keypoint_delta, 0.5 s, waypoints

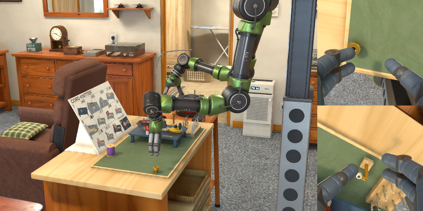R 74 649 2339, 0 100 0, 97 0 26, 31, tips 0 -25 145, 12 24 146, -12 24 146. L -20 697 1718, -2 100 -6, 25 6 97, 40, tips 0 29 146, 12 -28 146, -12 -28 147. Base. Camera 795, 0 28 96, 100 1 0

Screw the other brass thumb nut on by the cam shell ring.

R500500501t500500500i500500500m500500500 L500518467496501503504499493t500500500i500500500m500499500 B500501500
